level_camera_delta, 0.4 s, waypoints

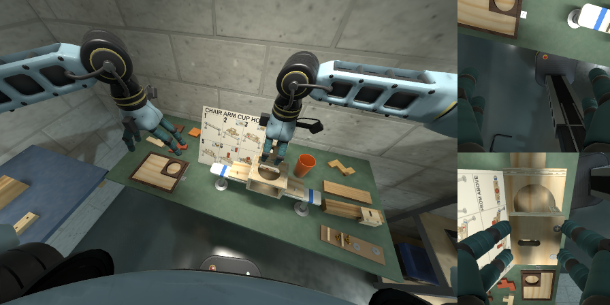R 130 357 289, 0 100 0, -29 0 -96, 50, tips 19 -30 131, 19 36 131, -19 34 131, -19 -32 131. L -201 322 282, 0 100 0, 99 0 -11, 112, tips 19 66 131, 19 -66 131, -19 -66 131, -19 66 131. Base. Camera 694, 0 79 62, 100 0 0

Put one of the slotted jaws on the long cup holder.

R412540514501501501485t500514497i500475495m500476494r500523494 L499500500500500500500
